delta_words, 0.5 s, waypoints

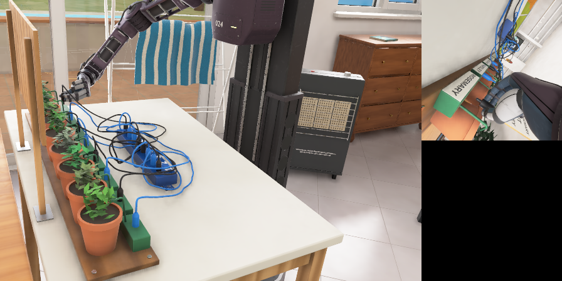R -443 451 1289, -67 18 -73, 74 -1 -68, 10, tips 12 27 105, 20 50 105, 5 50 105, -9 36 47, -18 35 42. Base. Camera 536, 4 40 92, 100 -9 0

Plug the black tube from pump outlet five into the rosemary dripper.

R down 12 near 1 close 10t501510497i499496499m500496498r500500500l501499501 B501500500
